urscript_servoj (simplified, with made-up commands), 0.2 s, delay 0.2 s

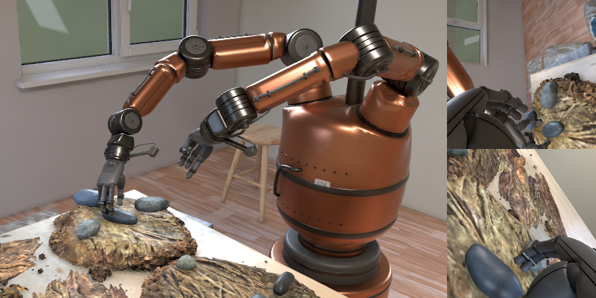R joints 35 79 36 55 -38 25 -36, 657 -252 75, 0 6 -100, 89 45 2, 46, tips 12 9 105, 20 68 105, 5 68 105, -9 34 55. L joints 4 68 26 66 2 46 -131, 584 -68 217, 41 -27 -87, 57 82 1, 55, tips 13 -6 104, 20 -73 105, 5 -73 106, -8 -34 55. Torso joints 157. Camera 1398 780 697, -70 -63 -34, -68 73 5
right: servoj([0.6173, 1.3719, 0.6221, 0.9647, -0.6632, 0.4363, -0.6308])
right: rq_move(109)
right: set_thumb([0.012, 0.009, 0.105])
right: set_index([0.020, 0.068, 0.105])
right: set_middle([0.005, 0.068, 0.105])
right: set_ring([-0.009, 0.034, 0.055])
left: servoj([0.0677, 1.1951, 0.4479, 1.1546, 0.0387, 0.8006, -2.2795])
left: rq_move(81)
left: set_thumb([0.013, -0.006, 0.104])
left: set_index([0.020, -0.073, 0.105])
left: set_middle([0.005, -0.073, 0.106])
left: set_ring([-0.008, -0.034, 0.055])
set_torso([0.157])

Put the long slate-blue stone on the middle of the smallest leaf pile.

right: servoj([0.6781, 1.0919, 0.5454, 1.3732, -0.6576, 0.2965, -0.4902])
right: rq_move(83)
right: set_thumb([0.013, 0.006, 0.104])
right: set_index([0.020, 0.073, 0.105])
right: set_middle([0.005, 0.073, 0.105])
right: set_ring([-0.008, 0.034, 0.055])
left: servoj([0.0676, 1.1964, 0.4477, 1.1523, 0.0386, 0.8017, -2.2797])
left: rq_move(82)
left: set_thumb([0.013, -0.005, 0.104])
left: set_middle([0.006, -0.073, 0.106])
left: set_ring([-0.009, -0.034, 0.056])
